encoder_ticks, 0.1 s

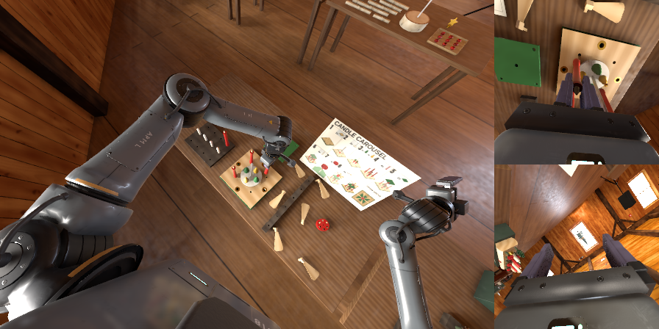R joints 19 42 -30 100 51 -61 54, 619 -486 397, 73 -61 -31, 68 56 48, 94. L joints 86 12 -119 77 -59 3 -129, 510 81 181, 0 0 -100, -97 26 0, 19. Torso joints 568. Base. Head 30 69. Camera 208 28 915, 31 18 -93, 50 -87 0
2260,2528,1708,3190,2628,1358,2659,94,3023,2183,688,2919,1374,2081,584,19,568,0,0,2048,2390,2830

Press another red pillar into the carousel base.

2260,2527,1708,3190,2628,1358,2659,94,3016,2173,688,2928,1376,2069,592,0,568,0,0,2048,2390,2830
